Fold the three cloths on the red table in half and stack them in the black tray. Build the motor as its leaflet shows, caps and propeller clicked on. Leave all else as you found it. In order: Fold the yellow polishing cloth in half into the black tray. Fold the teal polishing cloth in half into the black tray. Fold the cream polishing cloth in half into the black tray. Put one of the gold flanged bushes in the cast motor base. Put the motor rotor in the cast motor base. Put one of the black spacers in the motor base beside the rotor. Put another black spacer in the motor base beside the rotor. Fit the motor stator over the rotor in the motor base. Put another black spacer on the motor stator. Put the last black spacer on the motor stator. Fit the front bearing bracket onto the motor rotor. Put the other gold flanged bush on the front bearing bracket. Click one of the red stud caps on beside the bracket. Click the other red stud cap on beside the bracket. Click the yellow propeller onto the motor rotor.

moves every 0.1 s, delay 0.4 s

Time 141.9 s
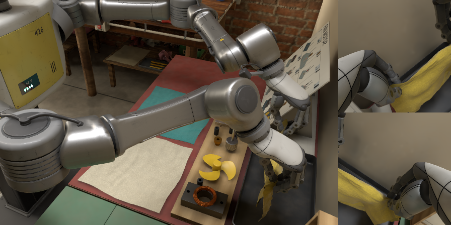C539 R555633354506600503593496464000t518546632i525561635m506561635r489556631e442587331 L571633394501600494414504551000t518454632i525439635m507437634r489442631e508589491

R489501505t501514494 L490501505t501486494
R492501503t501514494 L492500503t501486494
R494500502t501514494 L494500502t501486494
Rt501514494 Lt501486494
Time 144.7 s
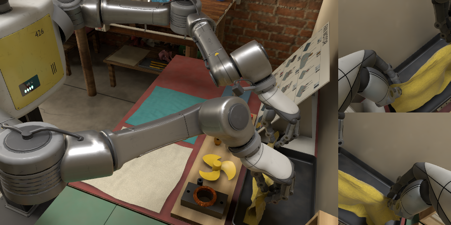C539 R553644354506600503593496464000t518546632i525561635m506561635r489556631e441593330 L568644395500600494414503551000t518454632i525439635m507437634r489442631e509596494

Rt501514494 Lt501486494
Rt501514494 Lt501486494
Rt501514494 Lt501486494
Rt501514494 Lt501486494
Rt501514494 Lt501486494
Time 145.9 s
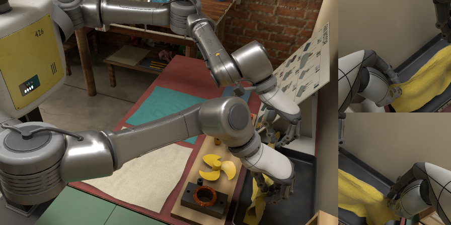C539 R553644354506600503593496464000t518546632i525561635m506561635r489556631e441593330 L569644395500600494414503551000t518454632i525439635m507437634r489442631e509596493

R502501499t501514494 L507500497t501486494
R502501499t501514494 L507499497t501486494
R501501499t501514494 L505499498t501486494
R500500500t501514494 L503500499t501486494
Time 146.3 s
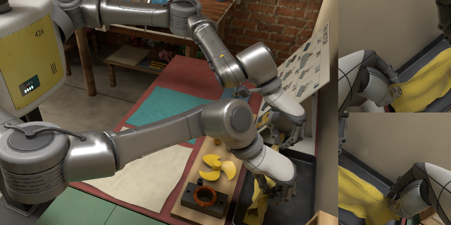C539 R554645354505600504593496464000t518546632i525561635m506561635r489556631e442594331 L572645394500600494414503551000t518455632i525439635m507437634r489442631e508596490

Rt501514494 Lt501486494
Rt501514494 Lt501486494
Rt501514494 Lt501486494
R499499500t501514494 Lt501486494
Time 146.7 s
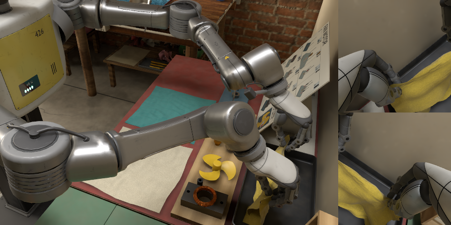C539 R555646353505600504593496464000t518546632i525561635m506561635r489556631e443594332 L575645392500600494414503551000t518455632i525439635m507437634r489442631e508597487

Rt501514494 L499498501t501486494
Rt501514494 L499496501t501486494
Rt501514494 L498493502t501486494
Rt501514494 L497490502t501486494
Rt501514494 L497488503t501486494
Rt501514494 L496488504t501486494
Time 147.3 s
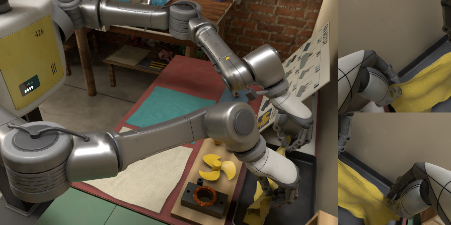C539 R556646353506600503593496464000t518546632i525561635m506561635r489556631e443594332 L576645392500600494414503551000t518455632i525439635m507437634r489442631e508597486

Rt501514494 L494488505t501486494
Rt501514494 L492489505t501486494
Rt501514494 L491491505t501486494
Rt501514494 L489493506t501486494
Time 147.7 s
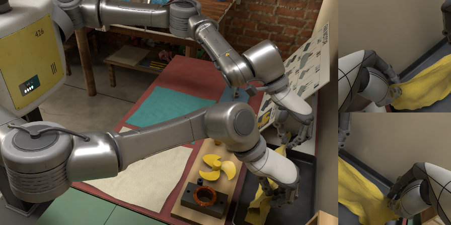C539 R556646353506600504593496464000t518546632i525561635m506561635r489556631e443594332 L575642393500600494414503551000t518455632i525439635m507437634r489442631e508595487

Rt501514494 L488495507t501486494
Rt501514494 L487496507t501486494
Rt501514494 L487498507t501486494e500497510
Rt501514494e503500502 L488500507t501486494
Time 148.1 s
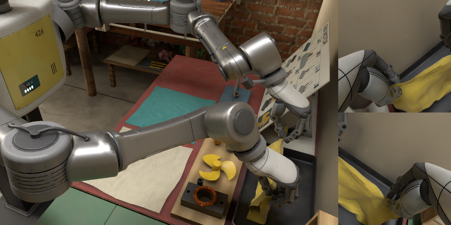C539 R556646354506600504593496464000t518546632i525561635m506561635r489556631e443594332 L573638394500600494414504551000t518454632i525439635m507437634r489442631e508593490

Rt501514494 L490500505t501486494
Rt501514494 L492499504t501486494
Rt501514494 L495500503t501486494
Rt501515494 L497500503t501486494
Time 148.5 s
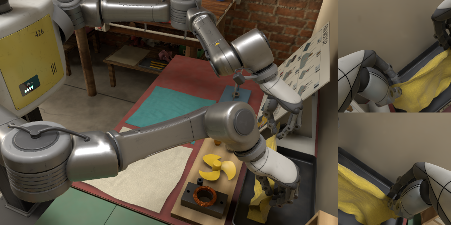C539 R556646354506600504593496465000t518546632i525561635m506561635r489556631e443595332 L568637397501600494414504551000t518454632i526438635m507437634r489442631e509592495

Rt501515494 L499499502t501486494
Rt501514494 Lt501486494
Rt501514494m500493497 Lt501486494
Rt501514494 Lt501486494
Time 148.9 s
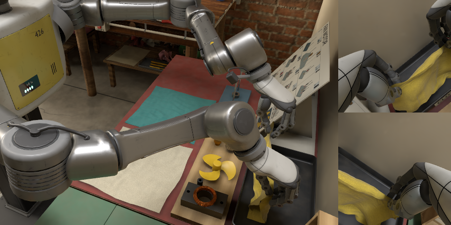C539 R556646354506600504593496465000t518546632i525560635m506561635r489556631e443594332 L565637398500600494414504551000t518454632i526438635m507438634r489442631e509591498

Rt501515494 Lt501486494
Rt501515494 L505502499t501486494
Rt501515494 L516507493t501486494
Rt501514494 L525512489t501486494
Rt501514494 L527514488t501486494
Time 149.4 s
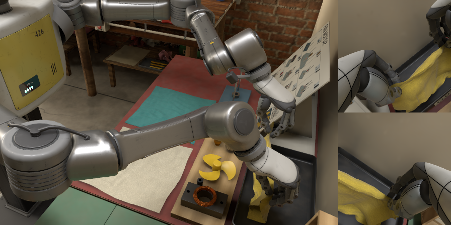C539 R556646354506600504593496465000t518546632i525560635m506561635r489556631e443594332 L564637398500600494414503551000t518454632i526438635m507438634r489442631e509591498

Rt501515494 L522514490t501486494
Rt501515494 L515512492t501486494
Rt501515494 L508509495t501486494
Rt501514494 Lt501486494
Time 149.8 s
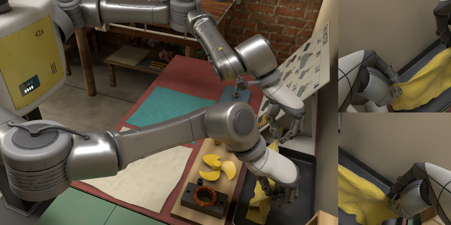C539 R556646353506600503593496464000t518546632i525560635m506561635r489556631e443594332 L572641395500600494414503551000t518454632i525439635m507437634r489442631e509593492

Rt501514494 Lt501486494
Rt501514494 Lt501486494
Rt501515494 Lt501486494
Rt501515494 L499500501t501486494
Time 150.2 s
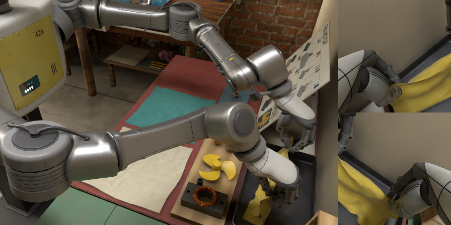C539 R556646353506600503593496464000t518546632i525561635m506561635r489556631e443594332 L578646392500600494414503551000t518454632i525439635m507437634r489442631e508597484

R500500500t501514494 L498502501t501486494
R500501500t501514494 L498504502t501486494
R500502499t501514494 L498505502t501486494
R501503499t501515494 L497506502t501486494
R501503499t501514494 L497506502t501486494
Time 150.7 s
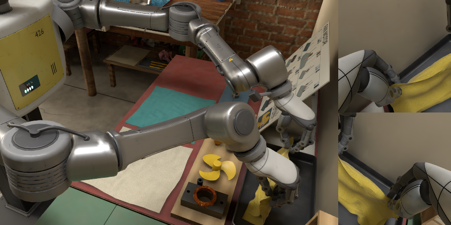C539 R556646353506600503593496464000t518546632i525561635m506561635r489556631e443594332 L578646392500600494414503551000t518454632i525439635m507437634r489442631e508597484

R501503500t501514494 L497506502t501486494
R501503500t501514494 L497506502t501486494
R500503499t501514494 L497506502t501486494
R500502499t501514494 L498505502t501486494
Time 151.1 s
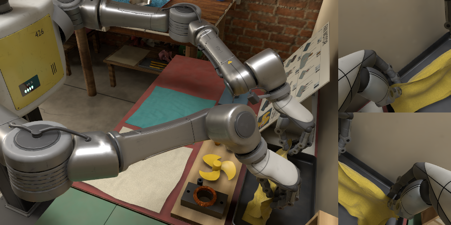C539 R556647353506600504593496464000t518546632i525561635m506561635r489556631e443595332 L577648392500600494414503551000t518454632i525439635m507437634r489442631e508599485

Rt501514494 Lt501486494
Rt501514494 Lt501486494
Rt501514494 Lt501486494
Rt501514494 Lt501486494
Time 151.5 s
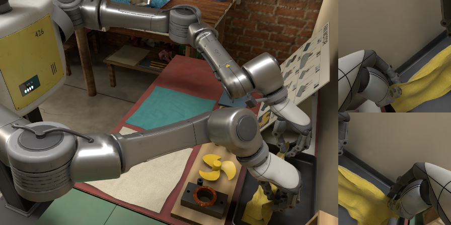C539 R557649353505600504593496464000t518546632i525561635m506561635r489556631e444596333 L577651393500600494414503551000t518454632i525439635m507437634r489442631e508600486

Rt501514494 L499499501t501486494
R499499500t501514494 L499498501t501486494
Rt501514494 L498496501t501486494
Rt501514494 L498492501t501486494
Rt501514494 L497489501t501486494
Rt501514494 L497487500t501486494
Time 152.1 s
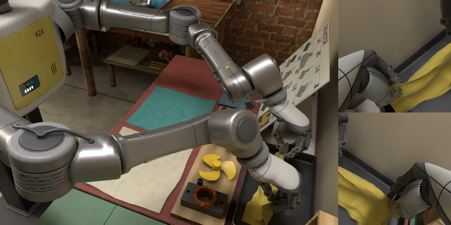C539 R557649352506600503593496464000t518546632i525561635m506561635r489556631e444596333 L577652393500600494414503551000t518454632i525439635m507437634r489442631e508601486

Rt501514494 L496486500t501486494
Rt501515494 L494486501t501486494
Rt501515494 L492487502t501486494
Rt501514494 L490488502t501486494e502492505
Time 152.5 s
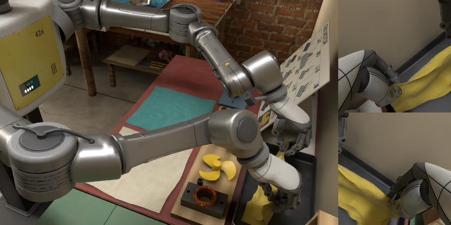C539 R557650352506600503593496464000t518546632i525561635m506561635r489556631e444596333 L576650393500600494414503551000t518454632i525439635m507437634r489442631e508600486

Rt501514494 L488490503t501486494
Rt501515494 L487492505t501486494
Rt501515494 L486497505t501486494
Rt501515494 L486499505t501486494
